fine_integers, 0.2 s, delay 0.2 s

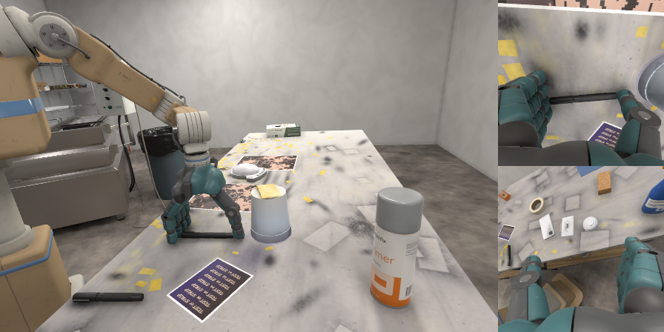R 649 -263 1159, 35 56 -75, 55 -77 -31, 156, tips 0 -96 181, 43 93 184, 14 93 184, -14 93 184, -43 93 184. L 309 467 974, -1 -2 -100, 69 72 -2, 138, tips 0 87 180, 43 -77 184, 14 -77 184, -14 -77 184, -43 -77 184. Camera 916 263 1345, -82 47 -32, 52 85 -8
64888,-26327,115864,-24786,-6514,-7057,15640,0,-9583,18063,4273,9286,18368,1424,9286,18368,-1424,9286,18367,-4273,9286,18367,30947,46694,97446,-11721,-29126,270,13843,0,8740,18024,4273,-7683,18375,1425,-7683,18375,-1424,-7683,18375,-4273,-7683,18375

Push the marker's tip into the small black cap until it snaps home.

64870,-26325,115869,-24787,-6512,-7073,15640,0,-9581,18064,4273,9284,18368,1424,9284,18368,-1424,9284,18368,-4273,9284,18368,30896,46699,97372,-11712,-29105,346,11875,0,6689,18390,4273,-6868,18460,1424,-6866,18460,-1424,-6773,18459,-4273,-6866,18460
